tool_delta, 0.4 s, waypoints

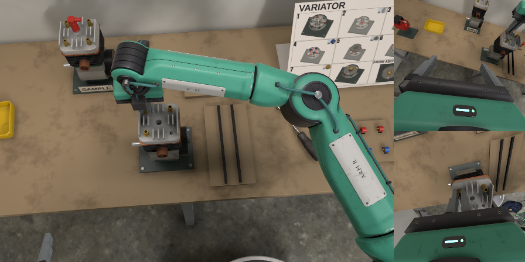R -139 865 405, 0 100 0, 100 0 6, 9. L -354 750 54, -16 64 76, 98 1 20, 110. Base. Camera 1113, -1 93 37, 100 1 0

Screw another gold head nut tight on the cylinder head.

R500500500500500601491 L500500500 B500500500
